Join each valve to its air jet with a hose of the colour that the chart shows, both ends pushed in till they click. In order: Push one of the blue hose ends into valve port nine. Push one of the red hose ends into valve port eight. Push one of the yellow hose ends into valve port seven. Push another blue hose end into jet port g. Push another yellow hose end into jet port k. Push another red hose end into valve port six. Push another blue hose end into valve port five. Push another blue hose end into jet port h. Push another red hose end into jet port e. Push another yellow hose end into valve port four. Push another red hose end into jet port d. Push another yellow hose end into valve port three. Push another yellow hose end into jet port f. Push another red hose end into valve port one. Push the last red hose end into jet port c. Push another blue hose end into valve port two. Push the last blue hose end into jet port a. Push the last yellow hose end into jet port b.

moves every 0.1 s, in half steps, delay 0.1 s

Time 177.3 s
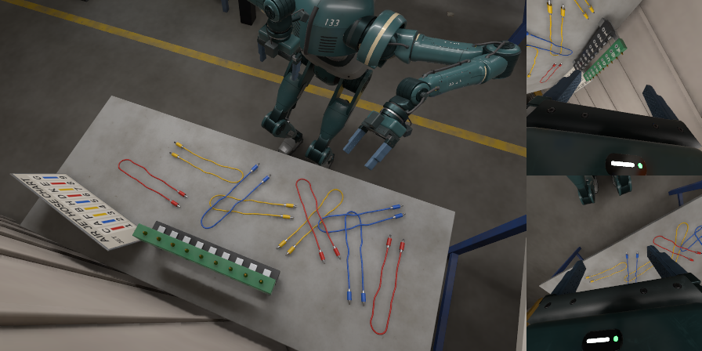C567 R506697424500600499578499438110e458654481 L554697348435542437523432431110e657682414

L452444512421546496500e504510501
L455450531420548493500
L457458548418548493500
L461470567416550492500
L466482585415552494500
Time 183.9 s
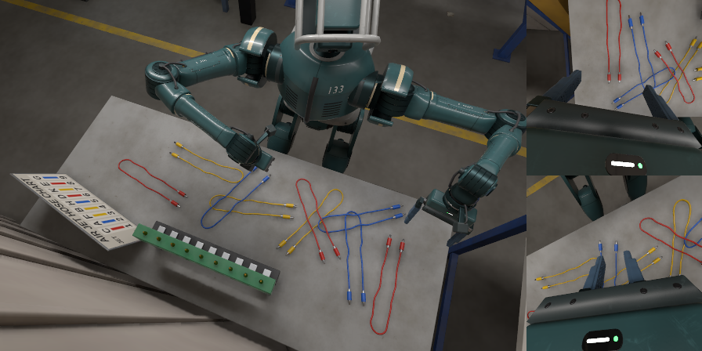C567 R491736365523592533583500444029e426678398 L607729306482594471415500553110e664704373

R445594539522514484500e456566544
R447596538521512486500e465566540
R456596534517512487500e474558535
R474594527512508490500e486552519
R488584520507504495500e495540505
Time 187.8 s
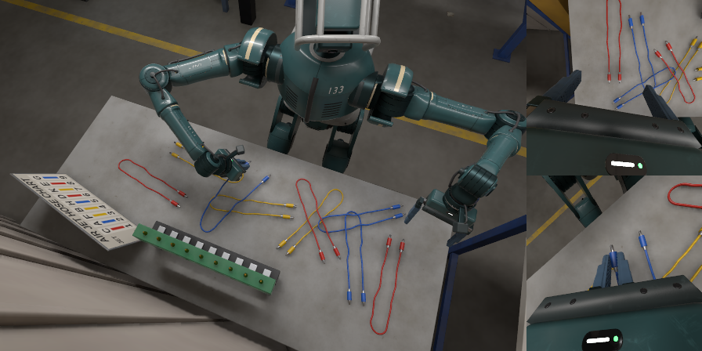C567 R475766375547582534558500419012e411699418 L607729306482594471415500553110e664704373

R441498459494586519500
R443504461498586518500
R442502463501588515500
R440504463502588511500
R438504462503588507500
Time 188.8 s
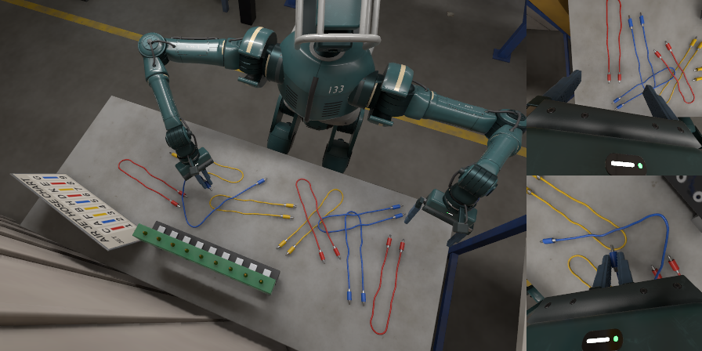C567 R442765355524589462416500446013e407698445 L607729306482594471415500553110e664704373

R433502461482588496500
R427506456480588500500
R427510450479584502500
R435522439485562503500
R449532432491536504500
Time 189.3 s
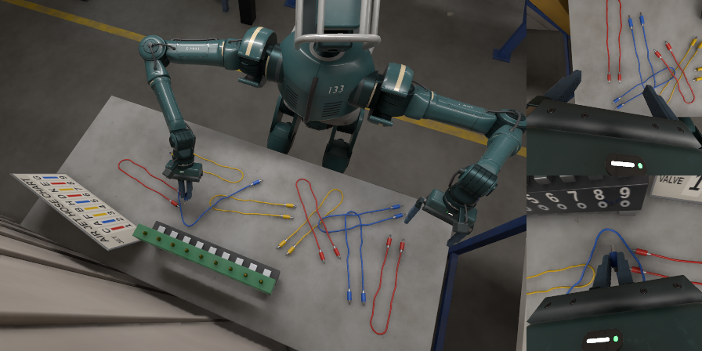C567 R424766343488581443402500522012e407700443 L607729306482594471415500553110e664704373

R469530444497516504500
R483520466
R493508484
hold
hold
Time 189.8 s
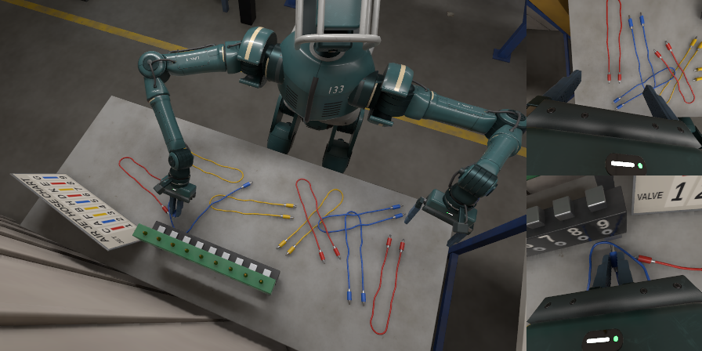C567 R416772332477579443407500538013e408702430 L607729306482594471415500553110e664704373

hold
hold
R499500496
R498500491
R497500485
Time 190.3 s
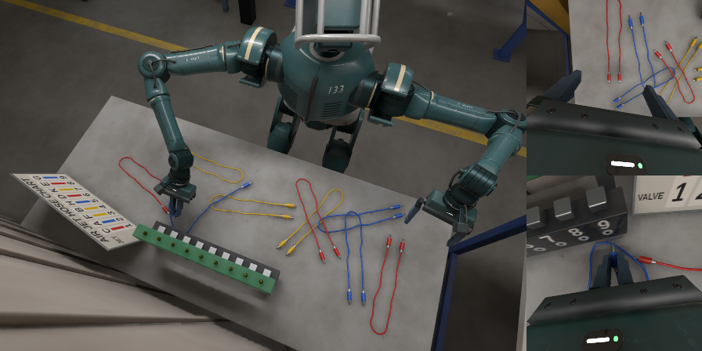C567 R416772331477579443407500537013e408702430 L607729306482594471415500553110e664704373

R496498481
R497498483
R498498489
R499500496
hold
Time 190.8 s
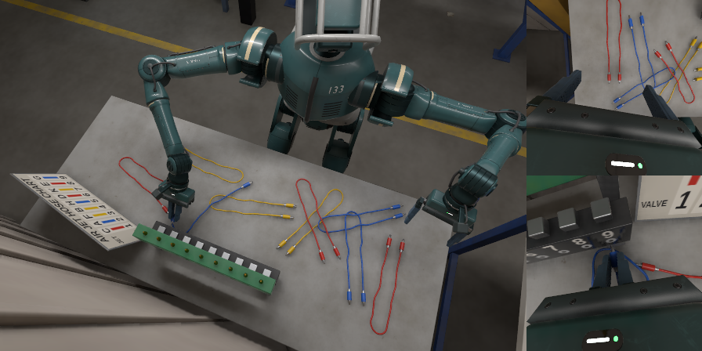C567 R416772327477579443407500537013e409702426 L607729306482594471415500553110e664704373

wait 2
R498500498
R499498496
R498498491
R496498489
R496500489498500500500
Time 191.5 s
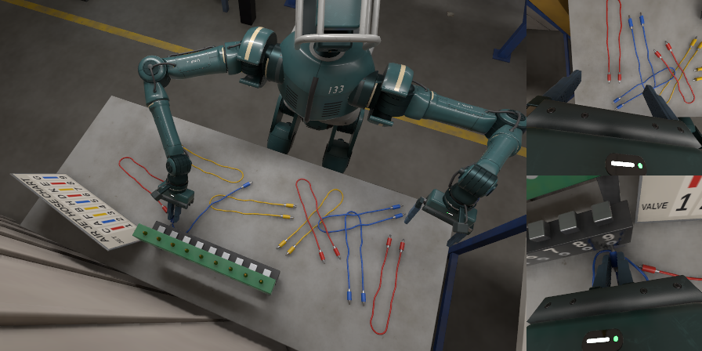C567 R415771326477579443407500538013e409702426 L607729306482594471415500553110e664704373

R496500489
R496500489
R497500487
R495500485498500502500
R495500485
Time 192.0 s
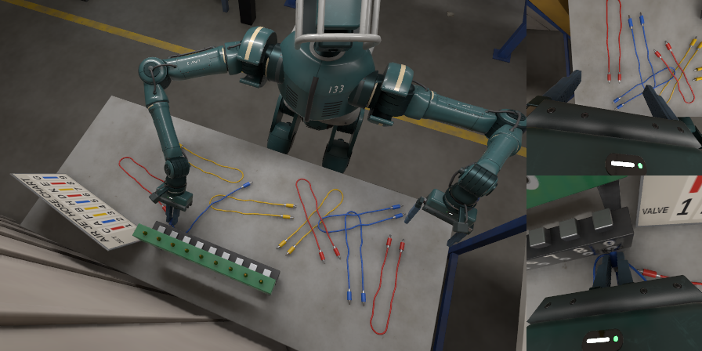C567 R414771324477579443407500538013e409702424 L607729307482594471415500553110e664704373

R494498482
R492498478496500501500
R491498476
R491498476
R491498474
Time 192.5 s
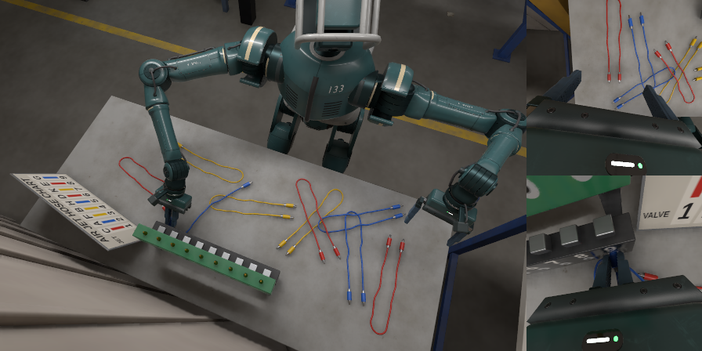C567 R413771322476579443408500538013e410702422 L607729307482594471415500553110e664704373

R488498469493498503500e506498483
R487498465e506494481
R498504498500500500500e498506502
Re498510508
hold
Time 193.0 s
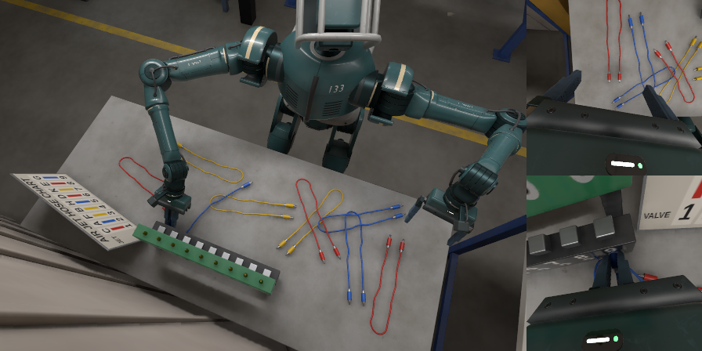C567 R413772322477579444407500538013e410701421 L607729307482594471415500553110e664704373

hold
hold
hold
R502504500
R502504502
hold
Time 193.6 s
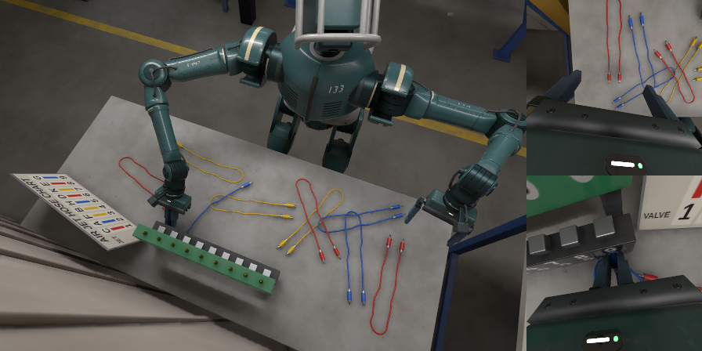C567 R413772322477579443407500538012e410702422 L607729306482594471415500553110e664704373

hold
R502504502502500498516
hold
R502502502
hold
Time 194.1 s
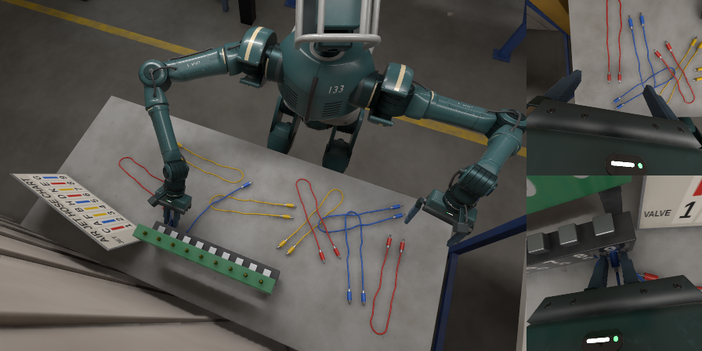C567 R413772322477579444407500538028e410702422 L607729306482594471415500553110e664704373

hold
hold
R503494507
R506484518
R509466535500492500500
R506448557500476500500
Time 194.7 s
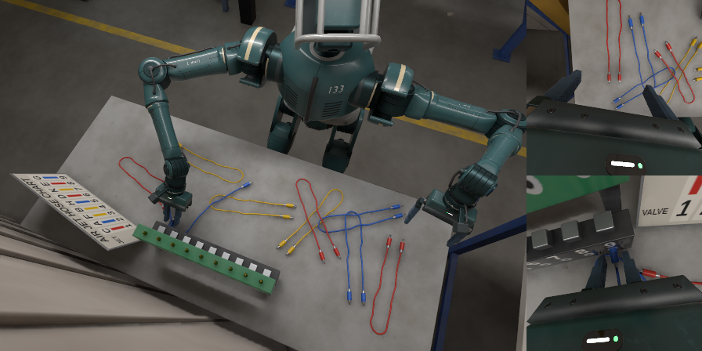C567 R415770325477579444407500537028e409702424 L607729306482594471415500553110e664704373

R497452561500460500500
R487472544500450498500
R478490528500448498500
R473494521500446498500
R471496520500446498500
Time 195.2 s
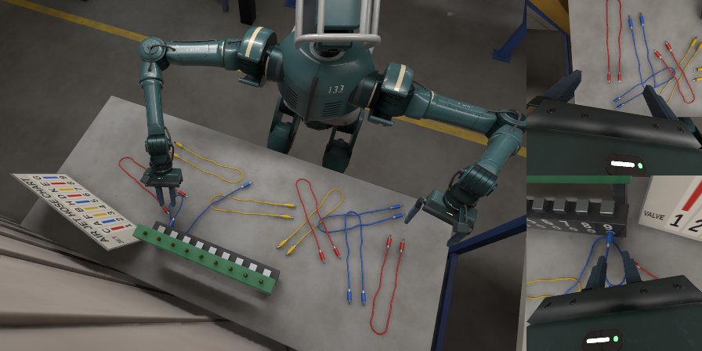C567 R412761337501579439400500499028e407700443 L607729306482594471415500553110e664704373

R470500518500446498500
R470504518498442500500
R467512520498434500500e499526473 Le500500502
R467522522498432498500
R479546514498448498500
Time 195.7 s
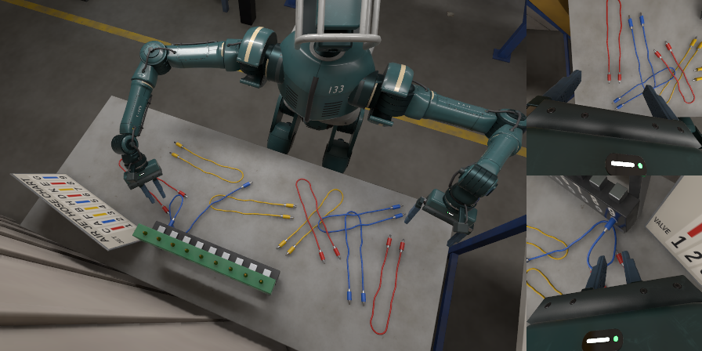C567 R402763342532579448415501448028e407703442 L607729306482594471415500553110e664704374

R493564505498468500500
R500560500
R500540498500496502500
R500518498
hold
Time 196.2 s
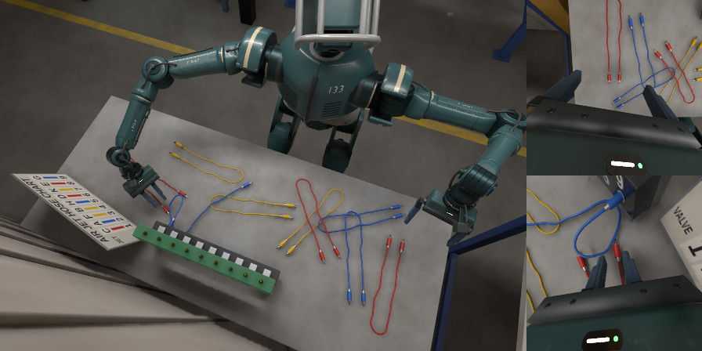C567 R401775343543579456427501431028e408710433 L607729306482594471415500553110e664704374

hold
hold
hold
R504506493
R507512485500502500500
R510522480
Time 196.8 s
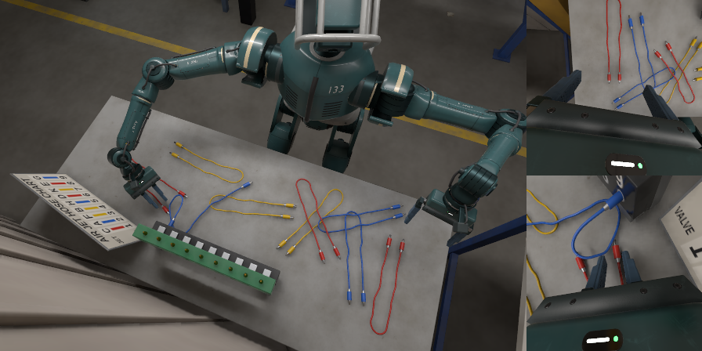C567 R401776342542579455427500431028e408710432 L607729306482594471415500553110e664704373

R510530480500502500500
R509528486
R508520493500502500500
R503508496
hold
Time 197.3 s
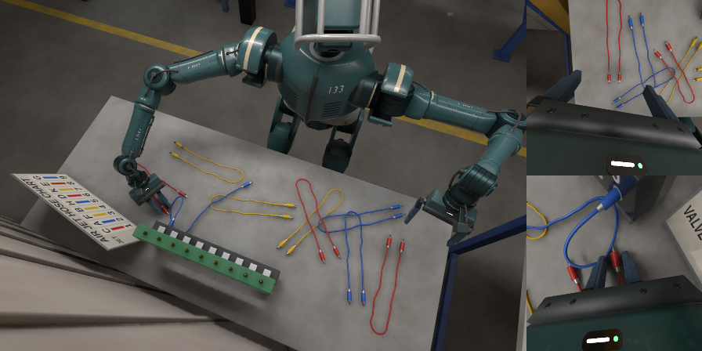C567 R404782338542579455426501433029e409713428 L607729306482594471415500553110e664704373

hold
hold
R500500500500500500471
hold
hold
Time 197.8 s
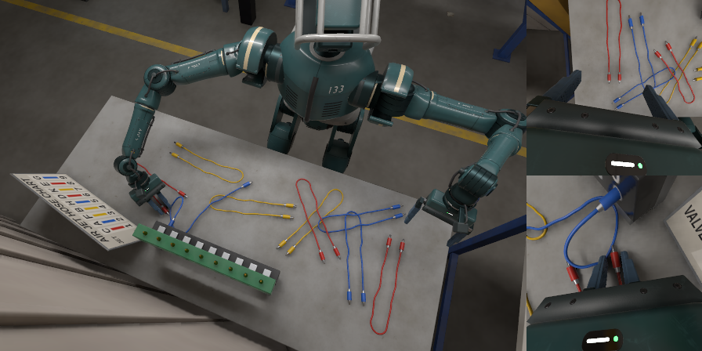C567 R404782338542579455426501433021e409713428 L607729306482594471415500553110e664704373

hold
hold
hold
R502496500
R508482500
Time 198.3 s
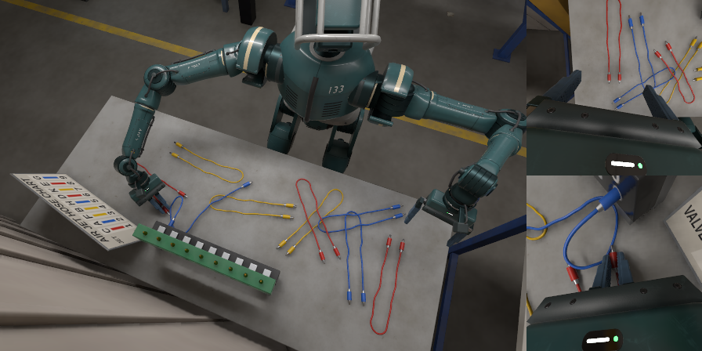C567 R404782338542579455426501433013e409714428 L607729306482594471415500553110e664704373

R516460499500502500500
R533428499500510500500
R546414497500522500500
R548436496500538502500e492456549
R546468495500550500500
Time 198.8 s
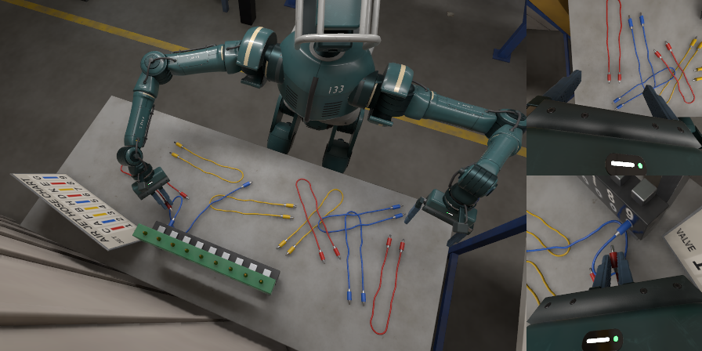C567 R411767338536579450419500442013e408707436 L607729306482594471415500553110e664704373

R544482495500554500500
R538490496500552500500
R532498494500550500500
R529502496500550500500
R530504492500552500500e500506482 Le500498500
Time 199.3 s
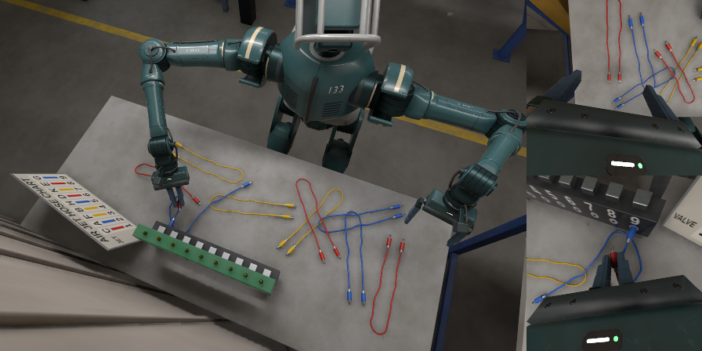C567 R422764337509579439401500485013e407701442 L607729306482594471415500553110e664704373

R531508488500558500500e501522465 Le500496500
R528510485500560500500e502534451 Le500496500
R515518468498550502500e506538440
R497530446498536502500e514538423
R489532445500520500500e513524437
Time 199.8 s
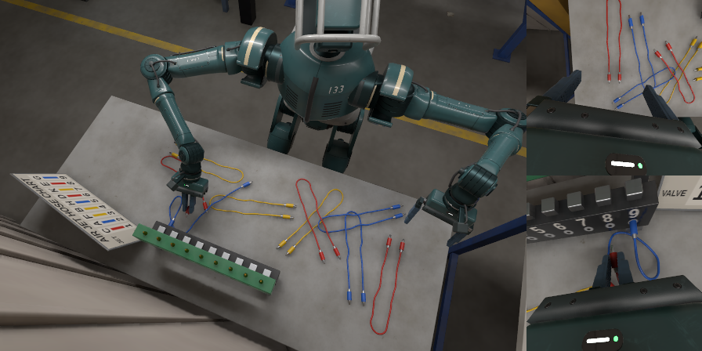C567 R429767331481579441405500531013e408707432 L607729307482594471415500553110e664703374

R490524461 Le498504500
R492512482
hold
R498498498
hold
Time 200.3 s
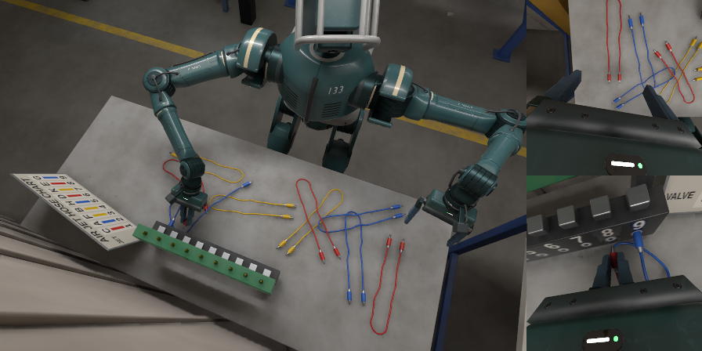C567 R426772324477579443407500537013e410711423 L607729306482594471415500553110e664704373

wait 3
R500500500500502500500
hold
R500500498
R497500493
R496498489
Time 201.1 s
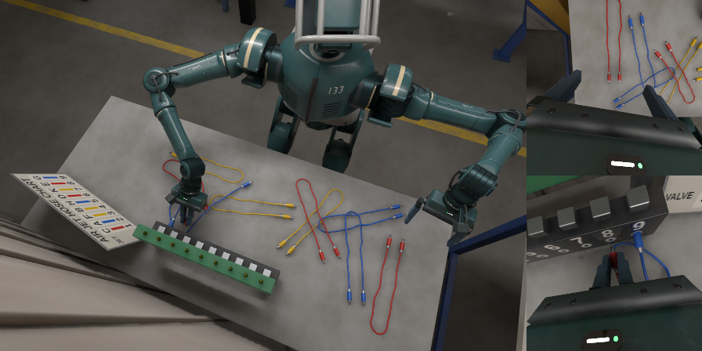C567 R426772324477579443407500537013e410711422 L607729306482594471415500553110e664704373

R496498489
R494498489
R494500489498500500500
R496500489
R496500489498500502500
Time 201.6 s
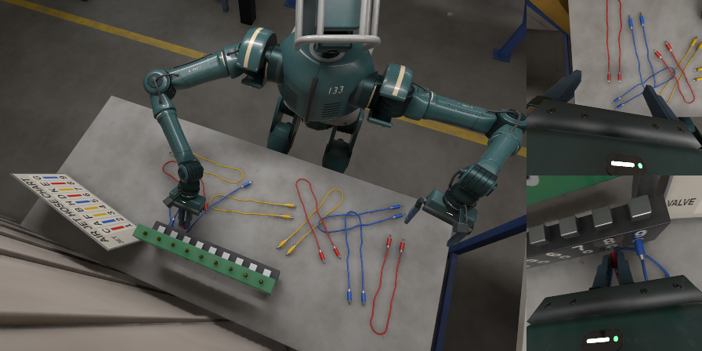C567 R425771321477579443407500537013e411711421 L607729306482594471415500553110e664704373

R495498487
R493498484
R494498482
R494498482496500501500
R492498480
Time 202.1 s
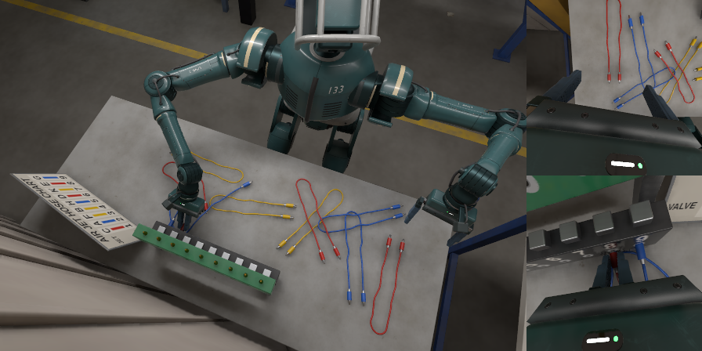C567 R425772319477579443407500537013e411712419 L607729307482594471415500553110e664703373

R491498476
R489498475
R489498473493500503500
R488498469
R485498466
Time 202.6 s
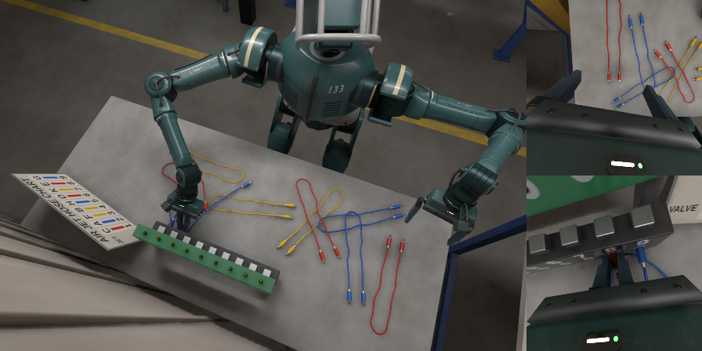C567 R424772318477579443407500537013e412712418 L607728307482594470415500553110e664703374

R499504496500500500500
hold
hold
hold
hold
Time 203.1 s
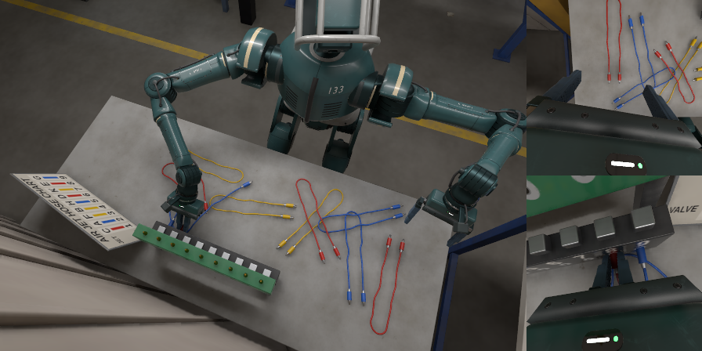C567 R424772318477579443407499537013e411712418 L607729307482594471415500553110e664704373

hold
R500504498
R500504500
R502504500
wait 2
R502504500502500498515
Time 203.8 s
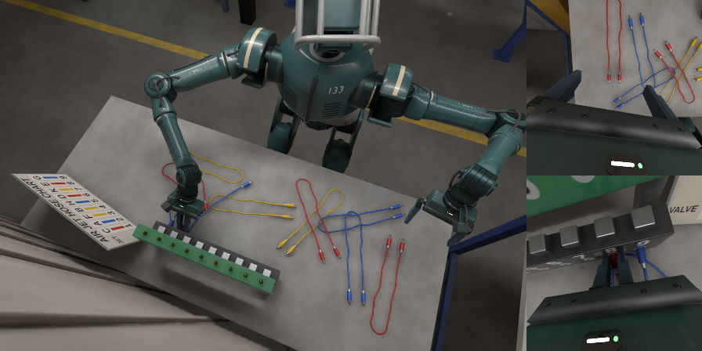C567 R424772318477579443407500537013e411712418 L607729306482594471415500553110e664704373

hold
R500502500500500500500
hold
R503494507
R507484516
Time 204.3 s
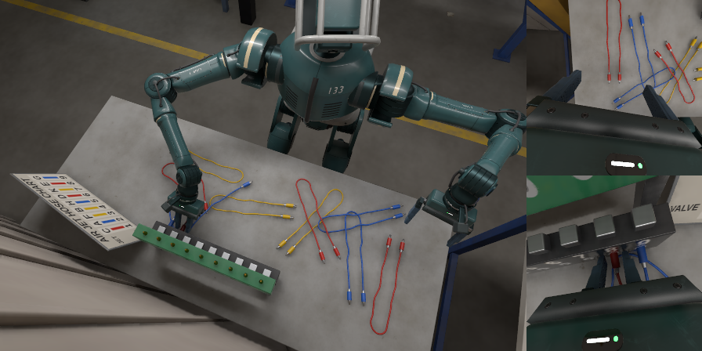C567 R424772318477579443407500537028e411712418 L607729306482594471415500553110e664704373

R520468533502494500500
R541452549504486499500
R569452549511468496500
R597468537520446494500
R612488522525430497500e505478475
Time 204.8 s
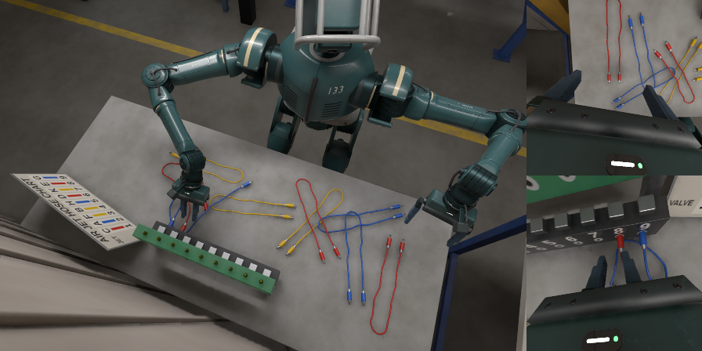C567 R433763327484581444403500526028e409708425 L607729307482594471415500553110e664703373

R616498510525424499500e512482453
R615500506520422500500e516488444
R613500505514422501500
R611500505504422499500
R614498504497422495500
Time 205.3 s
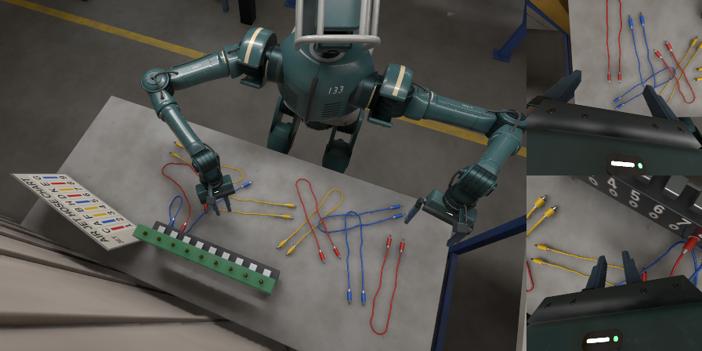C567 R463762331517591462409500459028e412705414 L607729306482594471415500553110e664704373

R614498504492422490500
R612498503489424483500
R609504505488426479500
R609518507489428475500
R591536507492442478500
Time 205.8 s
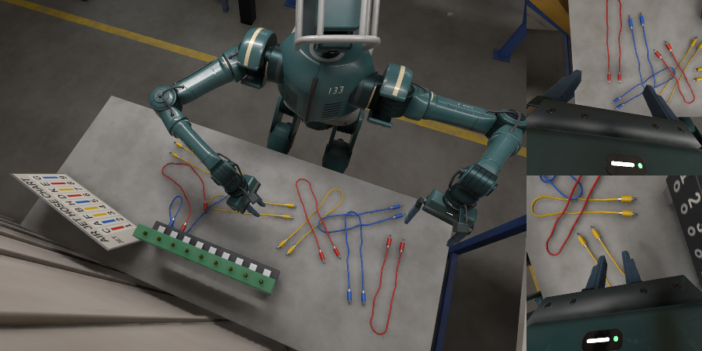C567 R493762332548585479458501409028e419711401 L607729306482594471415500553110e664704373

R558558504497466487500
R530560502497486495500
R514546501498496498500
R504526499
hold
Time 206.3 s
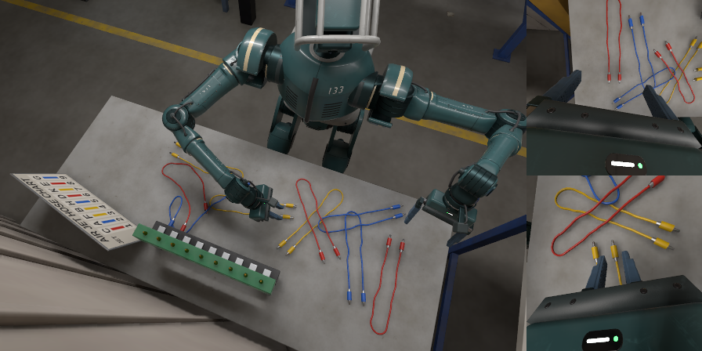C567 R508774333561579492486501401028e426722395 L607729306482594471415500553110e664704373

R500502500
hold
hold
hold
R506506499
R515514499500498502500
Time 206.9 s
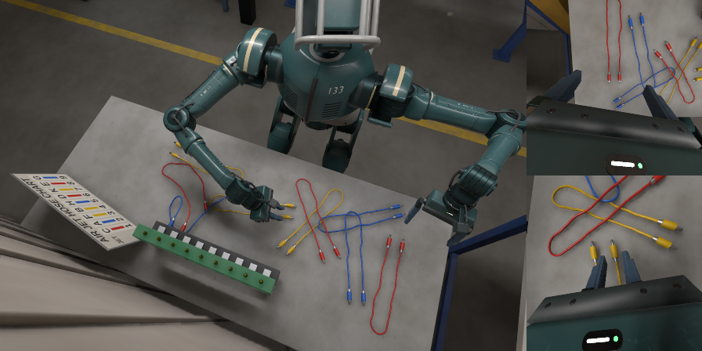C567 R508775333561579492486501401028e426723395 L607729306482594471415500553110e664704373

R523524499e515506485
R523530499e515508487
R518528500498498500500
R510520500
R504510499500500500500
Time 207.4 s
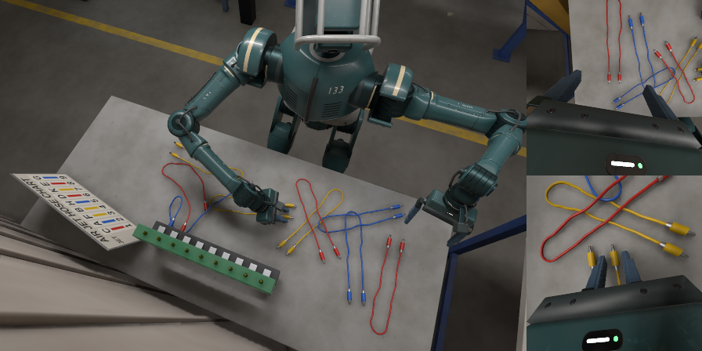C567 R513781332561579492487500401028e430725392 L607729306482594471415500553110e664703373

hold
hold
hold
R500500500500500500472
hold
hold
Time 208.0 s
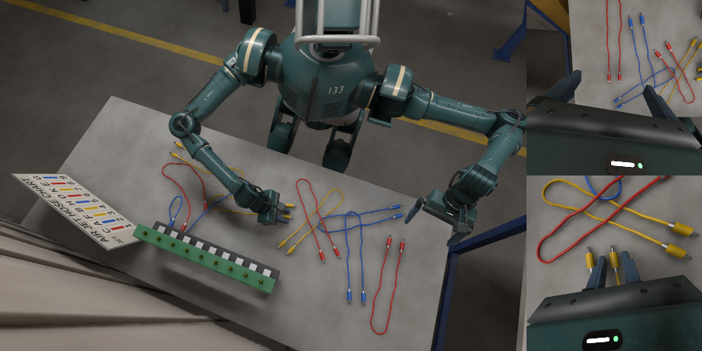C567 R514783332561579492487500401023e430726391 L607729306482594471415500553110e664703374

hold
hold
hold
R498492502
R492478500
R478450499500502500500
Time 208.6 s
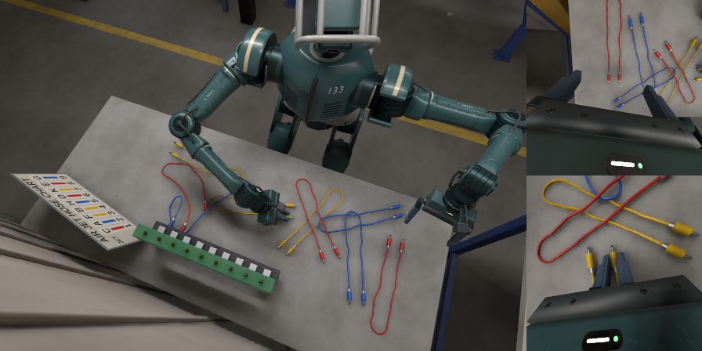C567 R513782332561579492487500401012e430726391 L607729306482594471415500553110e664703374

R461420500500508502500
R439418499502524509500
R416440501506548518500
R402468498510566522500
R402488500512576523500
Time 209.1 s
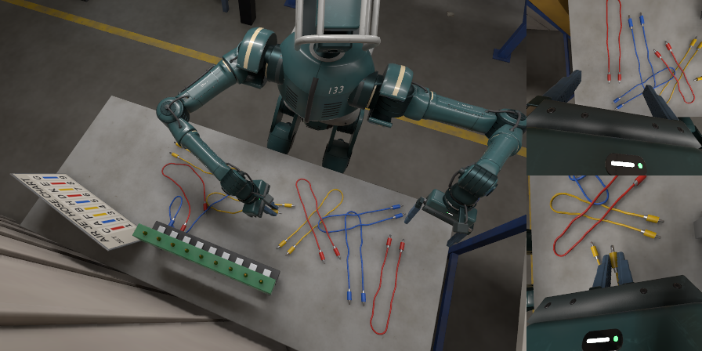C567 R500765332553583483468500405012e421714398 L607729306482594471415500553110e664703374

R404500500513578517500
R404504500510580512500e478474538
R404504500505582505500e479480541
R404502500498582502500
R404502500490580498500
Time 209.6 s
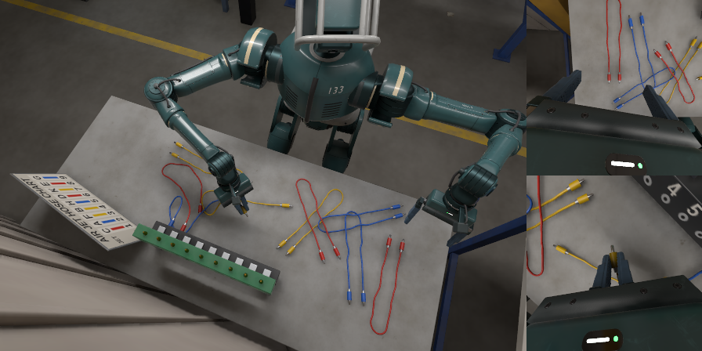C567 R474764332521590463413500450012e414706410 L607729306482594471415500553110e664704373

R404502500482580496500
R401506493478580499500
R399510483475578503500
R411518467479562504500
R435530450487536503500
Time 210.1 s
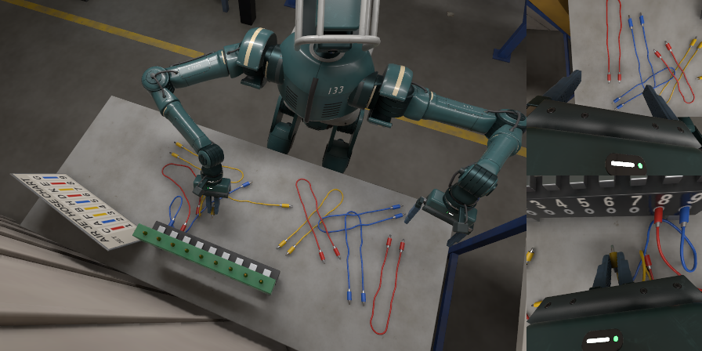C567 R448766331488583445402500521012e410709421 L607729306482594471415500553110e664704373

R460532447495516503500e514514462
R478524461e510502471
R490512478e505502487
Re504504493
R500502498
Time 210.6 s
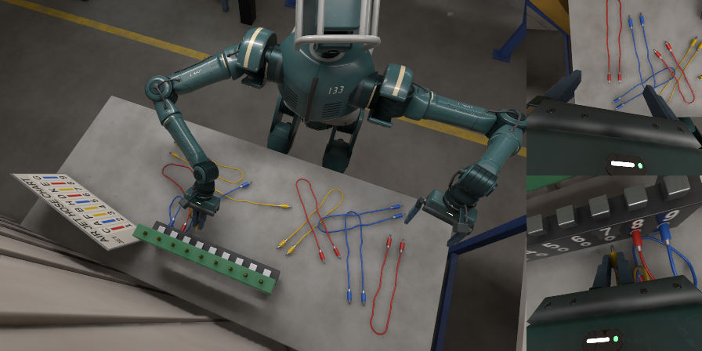C567 R437772320477579443407500537013e413712415 L607729306482594471415500553110e664703373

R500500500
hold
hold
hold
hold
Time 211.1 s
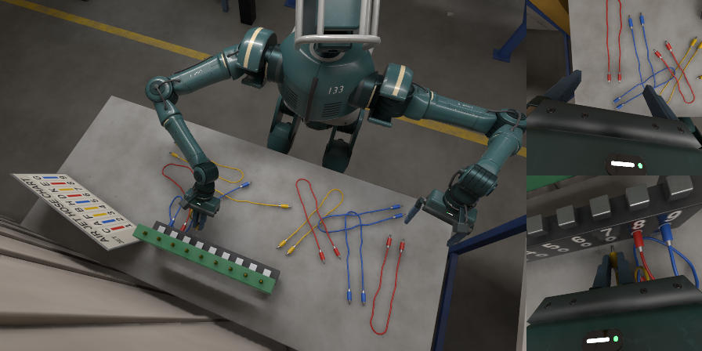C567 R437772320477579443407500537013e413712415 L607729306482594471415500553110e664703374

R500500502
hold
hold
hold
hold
hold
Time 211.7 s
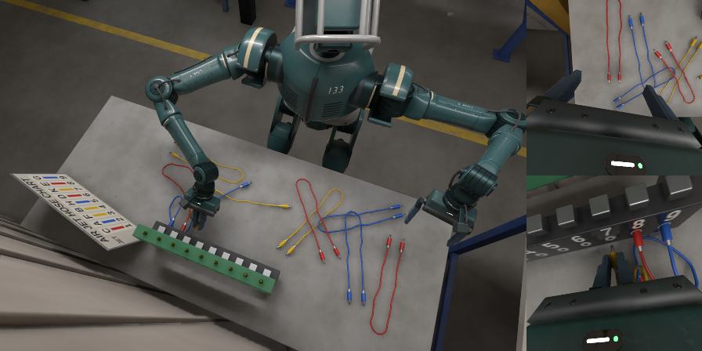C567 R437772320477579443407500537013e413712415 L607729306482594471415500553110e664703374

hold
hold
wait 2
R498500498
R497500493
R496498489
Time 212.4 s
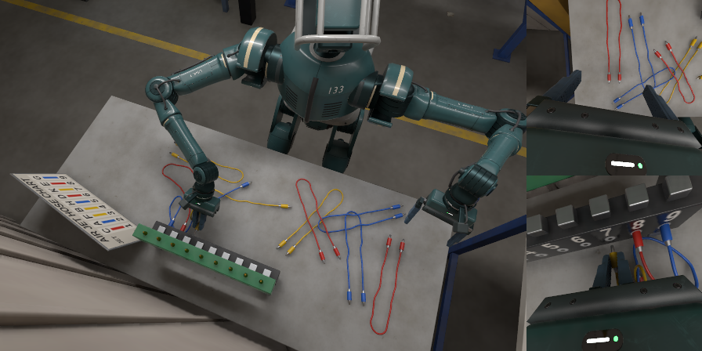C567 R437772320477579443407500537013e413712415 L607729306482594471415500553110e664703374

R496498489
R496498489
R496500489
R496500489498500500500
R496500489
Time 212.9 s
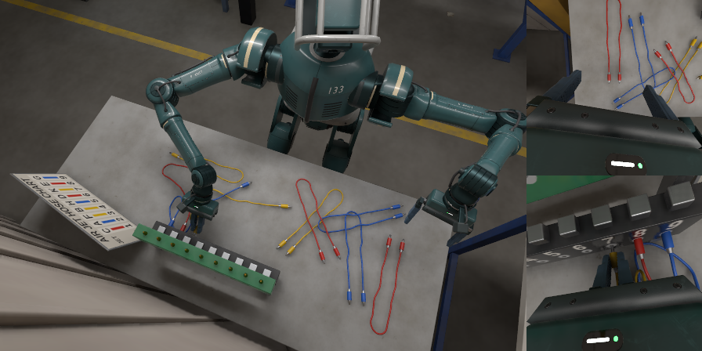C567 R436772317477579443407500537013e413712413 L607729306482594471415500553110e664703374

R494500489498500502500
R493498486
R493498484
R493498484498500502500
R492498482496500501500
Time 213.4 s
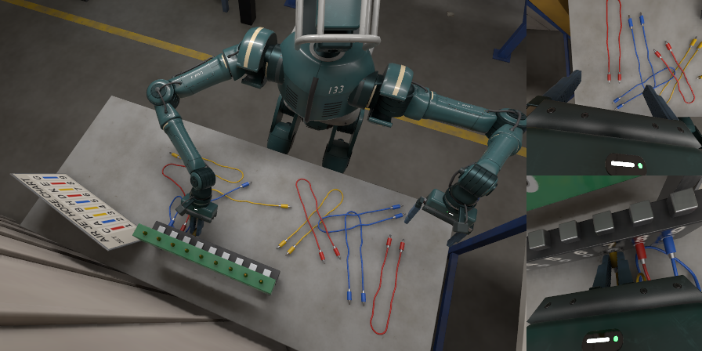C567 R435772315477579443407500537013e414713412 L607729307482594471415500553110e664703374

R490498480
R489498475
R488498477493500503500
R487498473
R486498468
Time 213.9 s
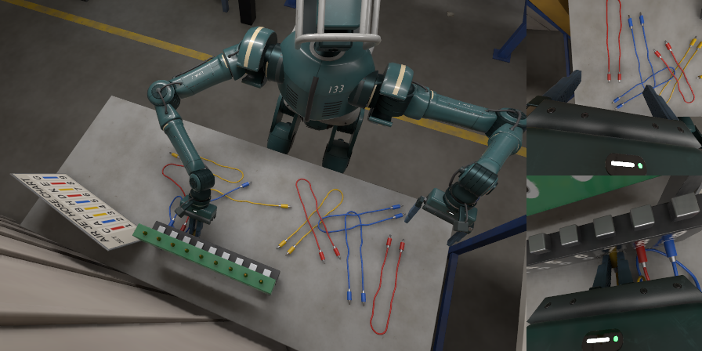C567 R435772314477579443407500537012e414713411 L607728307482594470415500553110e664703374

R498504498500500500500
hold
hold
hold
hold
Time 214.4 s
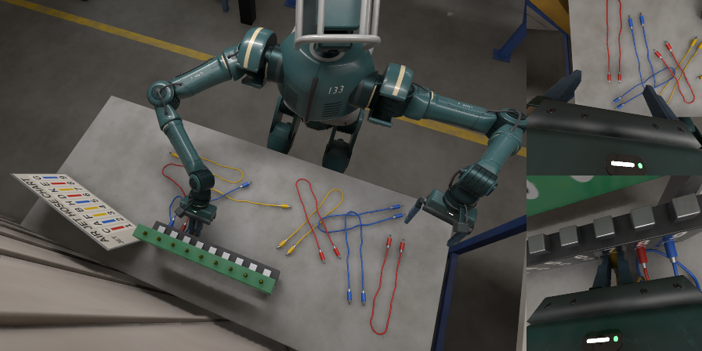C567 R435772313477579443407500537013e414713411 L607729306482594471415500553110e664703373

hold
R502502500
R502502502
hold
hold
R504502503500500500516
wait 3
